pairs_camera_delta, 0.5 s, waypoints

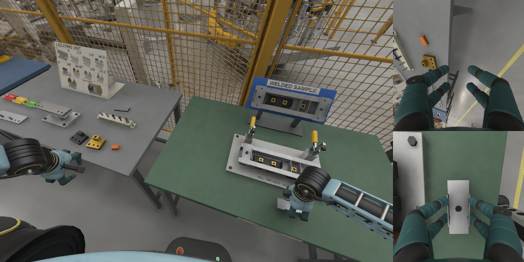R 375 289 594, 21 66 72, -28 75 -60, 34, tips 19 -25 130, 19 25 130, -19 25 131, -19 -25 130. L -456 134 556, -26 34 90, -19 90 -39, 32, tips 19 24 131, 19 -24 131, -19 -24 131, -19 24 131. Base. Camera 1506, 0 -63 -77

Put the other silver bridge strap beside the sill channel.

R: position x=+31 y=-74 z=-42 rotation rx=+3.8 ry=-21.4 rz=-28.2 grip=-15 thumb thumb_x=+0 thumb_y=+16 thumb_z=-5 index index_x=+0 index_y=-28 index_z=-11 middle middle_x=+0 middle_y=-29 middle_z=-11 ring ring_x=+0 ring_y=+27 ring_z=-11 | L: position x=+0 y=+0 z=+0 index index_x=+0 index_y=+0 index_z=+0 middle middle_x=+0 middle_y=+1 middle_z=-1 ring ring_x=+0 ring_y=+0 ring_z=-1 | base forward=+0 left=+0 turn_left=+0.0
